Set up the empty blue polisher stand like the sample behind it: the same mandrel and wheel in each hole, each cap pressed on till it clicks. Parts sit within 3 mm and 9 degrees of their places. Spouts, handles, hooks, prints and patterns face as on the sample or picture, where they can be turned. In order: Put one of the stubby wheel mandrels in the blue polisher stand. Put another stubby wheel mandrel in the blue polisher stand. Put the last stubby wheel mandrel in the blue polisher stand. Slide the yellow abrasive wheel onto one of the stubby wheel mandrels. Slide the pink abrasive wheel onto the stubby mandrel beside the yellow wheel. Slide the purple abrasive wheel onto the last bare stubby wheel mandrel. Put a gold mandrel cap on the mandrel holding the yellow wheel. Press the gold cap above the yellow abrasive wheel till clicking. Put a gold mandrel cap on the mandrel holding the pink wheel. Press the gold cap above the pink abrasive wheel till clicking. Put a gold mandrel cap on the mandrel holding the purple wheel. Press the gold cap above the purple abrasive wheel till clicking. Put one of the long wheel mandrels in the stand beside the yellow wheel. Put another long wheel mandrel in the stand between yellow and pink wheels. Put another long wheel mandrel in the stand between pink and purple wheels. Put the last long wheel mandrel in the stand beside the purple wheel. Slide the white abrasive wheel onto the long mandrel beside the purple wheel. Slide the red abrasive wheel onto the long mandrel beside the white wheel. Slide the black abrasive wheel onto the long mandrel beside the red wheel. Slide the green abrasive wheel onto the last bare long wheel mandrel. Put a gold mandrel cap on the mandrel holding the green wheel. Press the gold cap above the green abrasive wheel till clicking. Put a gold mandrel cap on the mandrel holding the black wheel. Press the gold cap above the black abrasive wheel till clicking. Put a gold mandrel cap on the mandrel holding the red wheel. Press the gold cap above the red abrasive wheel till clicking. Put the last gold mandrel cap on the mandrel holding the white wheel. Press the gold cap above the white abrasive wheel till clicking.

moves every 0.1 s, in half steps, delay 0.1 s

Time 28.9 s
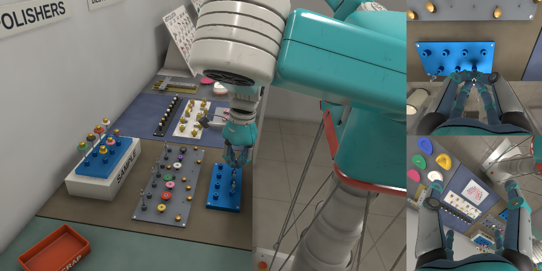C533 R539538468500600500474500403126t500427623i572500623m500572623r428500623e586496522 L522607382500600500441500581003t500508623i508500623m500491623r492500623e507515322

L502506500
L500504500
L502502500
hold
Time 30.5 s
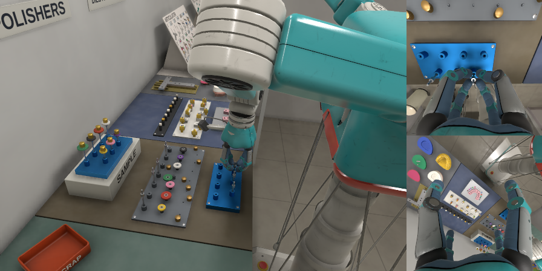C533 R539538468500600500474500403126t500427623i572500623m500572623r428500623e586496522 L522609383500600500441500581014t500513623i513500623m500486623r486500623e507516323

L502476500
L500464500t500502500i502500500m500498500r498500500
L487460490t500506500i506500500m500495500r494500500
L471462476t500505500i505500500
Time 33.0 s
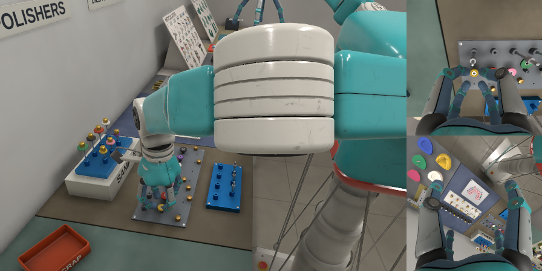C533 R540538468500600500474500403126t500427623i572500623m500572623r428500623e586496522 L479611351501600500441500581025t500519623i519500623m500481623r481500623e512521297

L502514500
L502506500t500495500i496500500m500505500r504500500
Li495500500m500506500r505500500
Lt500495500i495500500r505500500
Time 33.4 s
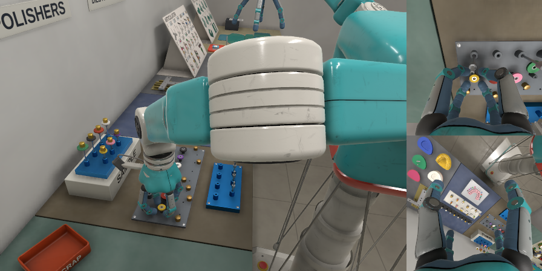C533 R539538468500600500474500403126t500427623i572500623m500572623r428500623e586496522 L479615351500600500441500581024t500518623i519500623m500481624r481500623e511523298

Lt500495500i495500500m500506500r505500500
Li495500500m500502500r505500500
Lt500499500i499500500m500503499r502500500
Lt500496497i494500496m500508495r506500496
L502496498t500495497i493500496m500509495r507500496
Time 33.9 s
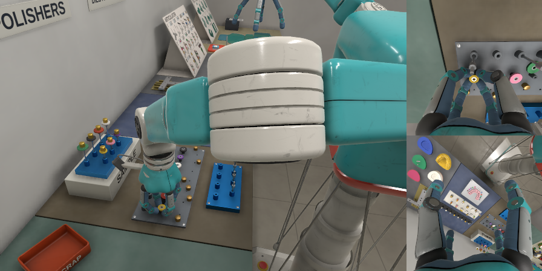C533 R539538468500600500474500403126t500427623i572500623m500572623r428500623e586496522 L479615351500600500441500581015t500514624i514500624m500485625r486500624e511523298

L502488498m500508496
L502478500m500506498r505500498
L502462500
L510448501
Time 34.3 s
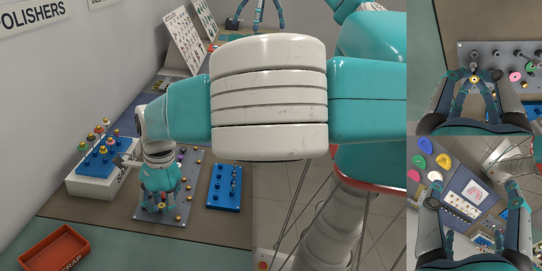C533 R539538468500600500474500403126t500427623i572500623m500572623r428500623e586496522 L479613351500600500441500581013t500513623i514500623m500487623r487500623e512521298

L533436510
L558434517
L582454524
L597480530e508472501
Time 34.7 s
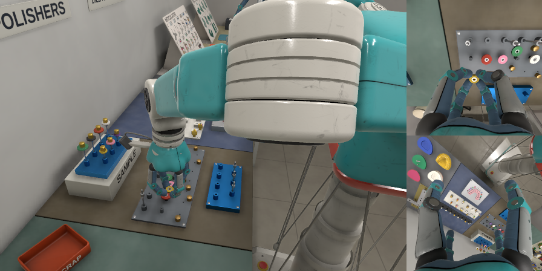C533 R539538468500600500474500403126t500427623i572500623m500572623r428500623e586496522 L486601353499600500441500581013t500513623i513500623m500486624r486500623e515514295

L603494530e501480512
L603498532e496486520
L593502529e491492523
L580506524e489498527
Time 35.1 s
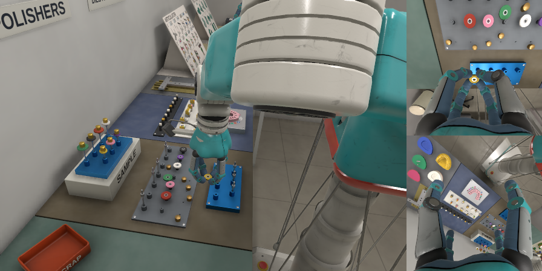C533 R539538468500600500474500403126t500427623i572500623m500572623r428500623e586496522 L507598360499600500441500581013t500513623i513500623m500486624r486500623e515510296

L555512515e489504523
L531514508
L514508504
hold
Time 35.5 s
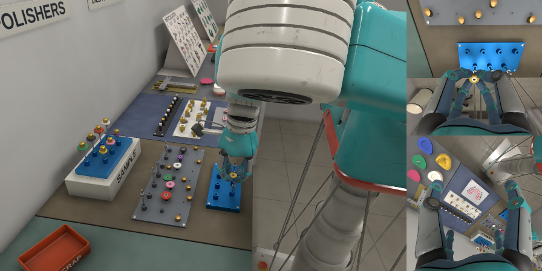C533 R539538468500600500474500403126t500427623i572500623m500572623r428500623e586496522 L519601364499600500441500581013t500513623i513500623m500486624r486500623e513510301

L502498500
Li495500498m500507496r506500497
hold
hold
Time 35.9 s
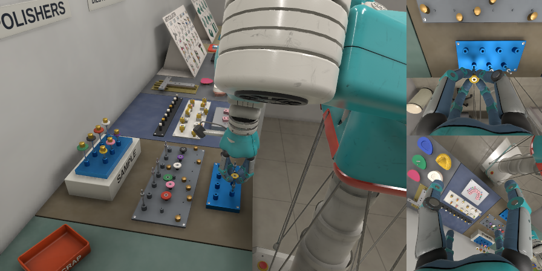C533 R540538468500600500474500403126t500427623i572500623m500572623r428500623e587496522 L520601364500600500441500581013t500513623i514500623m500487623r487500623e513510302

L498500500
L496504500
L494506499
L496508500
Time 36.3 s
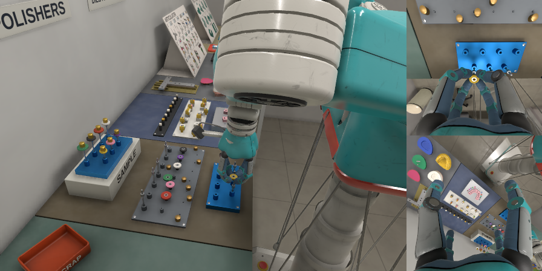C533 R540538468500600500474500403126t500427623i572500623m500572623r428500623e587496522 L519602364500600500441500581013t500513623i514500623m500487623r487500623e513511302

L500508500
L502508498
L502508498
L502510500
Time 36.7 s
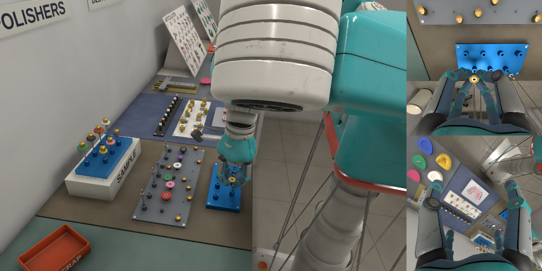C533 R539538468500600500474500403126t500427623i572500623m500572623r428500623e587496522 L519604364500600500441500581013t500513623i514500623m500487623r487500623e512512302

L500510500
L502494498m500506498r505500498
Li496500498
L502492500m500503499r502500499
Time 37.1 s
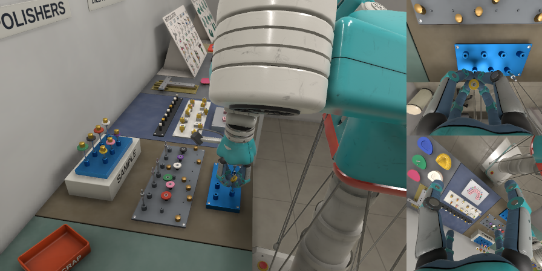C533 R539538468500600500474500403126t500427623i572500623m500572623r428500623e587496522 L519605364500600500441500581004t500509622i509500621m500491621r490500621e512513302

hold
hold
hold
L500492500m500501500r501500500
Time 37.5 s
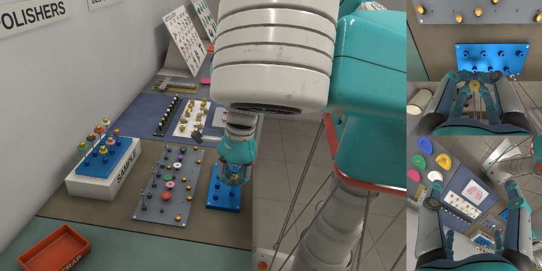C533 R539538468500600500474500403126t500427623i572500623m500572623r428500623e587496522 L519605364500600500441500581003t500509621i508500621m500493621r491500621e512513302

L500488500
L506486501
L510484501i499500500
L508486499
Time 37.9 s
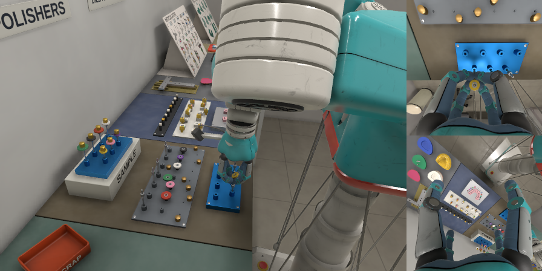C533 R539538468500600500474500403126t500427623i572500623m500572623r428500623e587496522 L519603364500600500441500581003t500509621i509500621m500492621r491500621e512512302

L504492498t500498502i500500502m500502502r501500502
Li499500502
Lt500497501m500503501r502500501
Lt500495500i496500500m500505500r505500500
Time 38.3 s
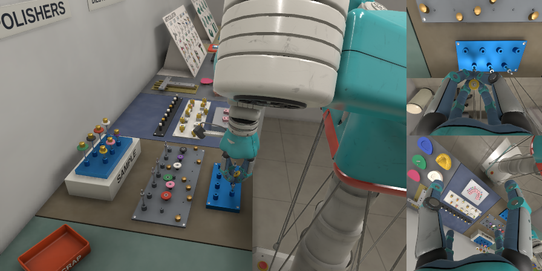C533 R539538468500600500474500403126t500427623i572500623m500572623r428500623e587496522 L520602364499600500441500581003t500508624i509500623m500492624r491500623e513511302

Lt500495500i494500500r506500500
Lt500495499
Lt500494497i494500497m500508496r507500496
Lt500493496i492500495m500509495r509500495
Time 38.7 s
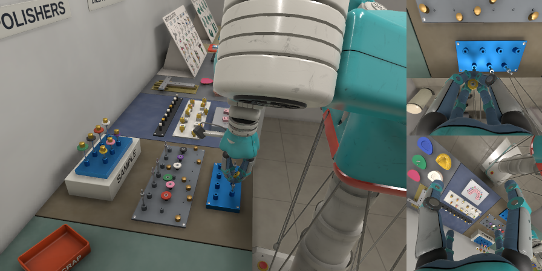C533 R539538468500600500474500403126t500427623i572500623m500572623r428500623e587496522 L520602364499600500441500581000t500507625i508500625m500493625r492500625e513511302

L500496498
L495490489t500492496i491500496m500509495r510500495
L486484478i492500496
L471486458
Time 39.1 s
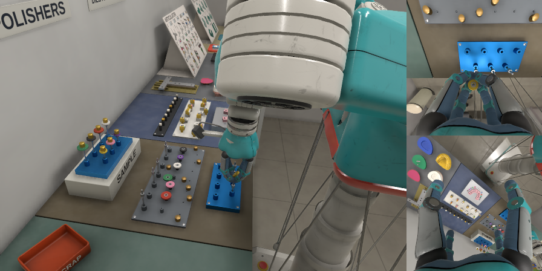C533 R539538468500600500474500403126t500427623i572500623m500572623r428500623e587496522 L519601362500600500441500581000t500506624i507500624m500495624r492500624e513511300

L457492440
L452510430
L453530434
L467546456t500493497m500508496r509500496e507520477
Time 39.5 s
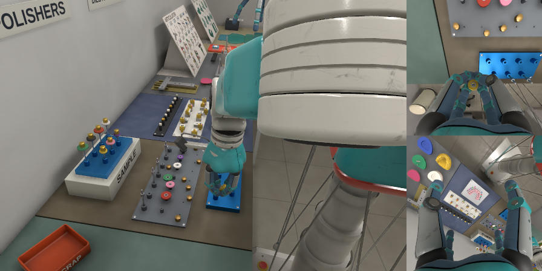C533 R540538468500600500474500403126t500427623i572500623m500572623r428500623e587496522 L510602350500600500441500581000t500506625i506500624m500495624r492500624e519511289

L483552476i493500497
L493542491i494500497m500507496
L500526498500500500500t500494496m500506496r508500495
L502510500i494500496m500507496r508500496
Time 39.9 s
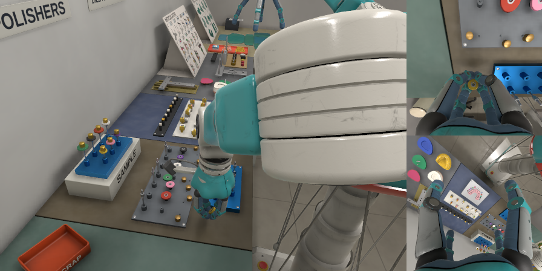C533 R539538468500600500474500403126t500427623i572500623m500572623r428500623e587496522 L506612345500600500441500581000t500506625i507500624m500494624r492500625e519516286

Lt500493496i493500495r509500495
Li492500495m500509495
hold
Lt500493497i491500496m500510495r510500495
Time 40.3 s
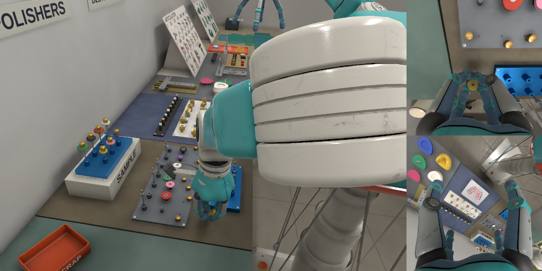C533 R539538468500600500474500403126t500427623i572500623m500572623r428500623e587496522 L506613345500600500441500581000t500506624i508500624m500494624r493500624e518517287

hold
hold
hold
L500508498
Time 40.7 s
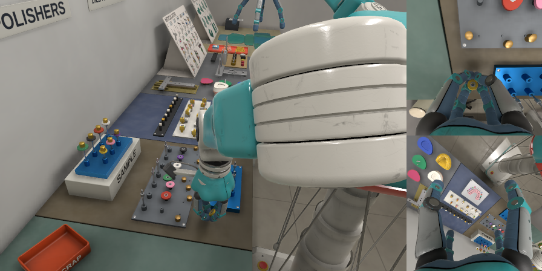C533 R539538468500600500474500403126t500427623i572500623m500572623r428500623e586496522 L506613345500600500441500581000t500506624i508500624m500494624r493500624e518517287

L500516498t500493496
L502518500
L502514500
L500510500
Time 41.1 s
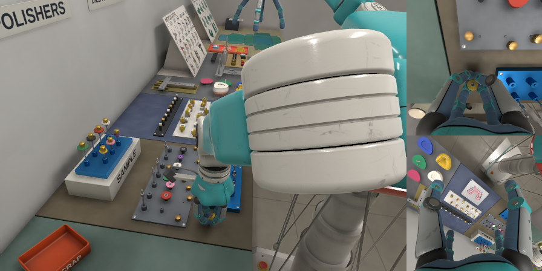C533 R539538468500600500474500403126t500427623i572500623m500572623r428500623e586496522 L506616345500600500441500581000t500505624i508500624m500494624r493500624e518519287

Lr509500495
L502500500t500498498i496500497m500504497r504500497
Lt500508499i505500499m500494499r494500499
L502498498t500513499i511500499m500487499r488500499
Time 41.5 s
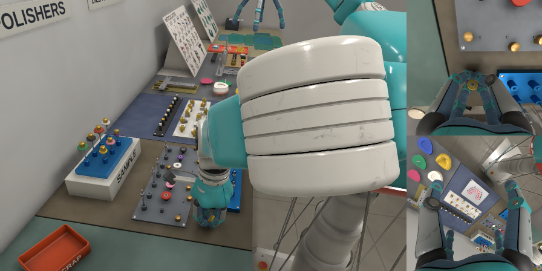C533 R539538468500600500474500403126t500427623i572500623m500572623r428500623e586496522 L506617345500600500441500581000t500506624i508500624m500494624r492500624e517520288

Lt500513499i511500499m500487499r489500499
Li509500500r491500500
hold
hold
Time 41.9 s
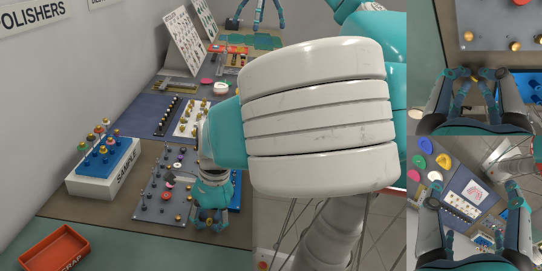C533 R539538468500600500474500403126t500427623i572500623m500572623r428500623e586496522 L506617345500600500441500581024t500519623i518500623m500482623r482500623e517520287

hold
hold
hold
hold
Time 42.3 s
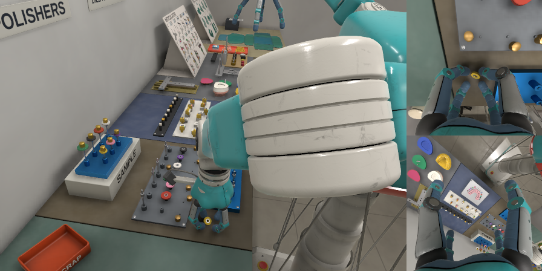C533 R539538468500600500474500403126t500427623i572500623m500572623r428500623e586496522 L506617345500600500441500581027t500520623i520500623m500480623r480500623e517520287

hold
hold
L498498504t500502500i502500500m500498500r498500500
L495498505
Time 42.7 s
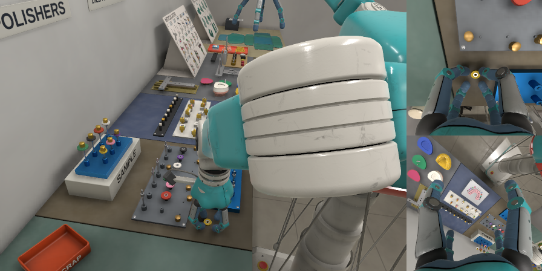C533 R539538468500600500474500403126t500427623i572500623m500572623r428500623e586496522 L506617345500600500441500581027t500520623i520500623m500480623r480500623e517520287

Li502500500m500498500
L500496500
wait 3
L502500500t500499500i497500499m500502499r503500499
L502504500t500495498i492500497m500507497r508500497
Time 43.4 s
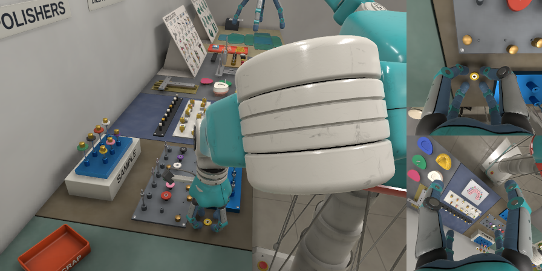C533 R539538468500600500474500403126t500427623i572500623m500572623r428500623e586496522 L505617346500600500441500581031t500522623i522500623m500478623r478500623e517520288

L502506500t500499500i498500500m500502500r502500500
Lt500496499i495500498m500505498r506500498
L502496498t500497499i495500498m500505498r505500498
Lt500496499
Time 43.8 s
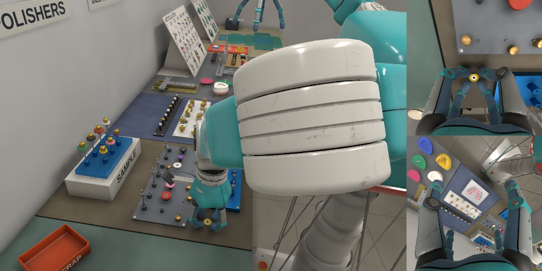C533 R540538468500600500474500403126t500427623i572500623m500572623r428500623e586496522 L505618346500600500441500581024t500519622i517500622m500482622r483500622e516521288

Li496500499m500504499r504500499
hold
Lt500499500i498500500m500502500
L500498500t500498500m500502500
Lt500499502i501500503m500498503r499500503
L500502500m500498503
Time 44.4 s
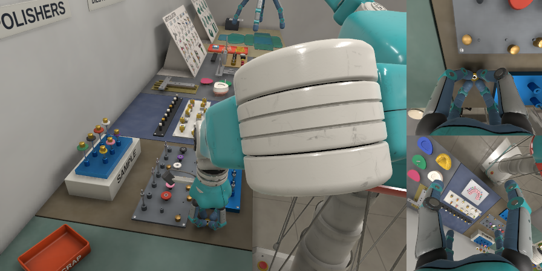C533 R539538468500600500474500403126t500427623i572500623m500572623r428500623e586496522 L505618346500600500441500581013t500515621i512500620m500488620r489500620e517521288

Lt500498502i503500503m500499503r494500503
L502504498t500497501i504500501m500502501r495500501
Lt500501501m500503501
Lt500502500m500504500
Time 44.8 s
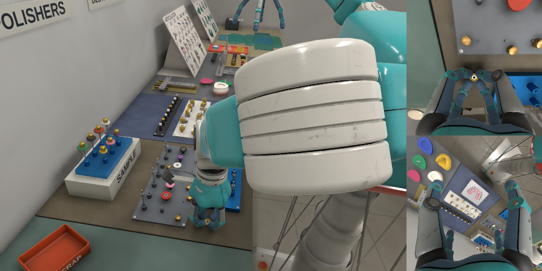C533 R540538468500600500474500403126t500427623i572500623m500572623r428500623e586496522 L505618346500600500441500581013t500513623i514500623m500487623r486500623e517521288

Lt500497498i495500498m500503498r505500498
Lt500493497i490500496m500506496r510500496
Lm500505497r509500497
Lt500495498i494500498
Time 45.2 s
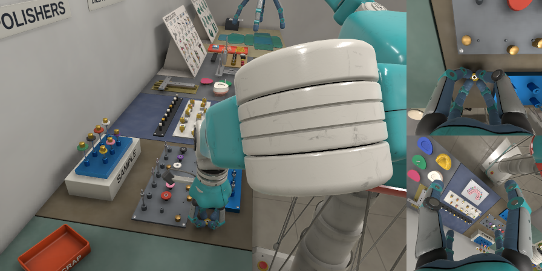C533 R540538468500600500474500403126t500427623i572500623m500572623r428500623e586496522 L505618346500600500441500581010t500512622i512500622m500489622r487500622e517521288

hold
hold
L502498498
L502492498
L502484498i496500498m500505498
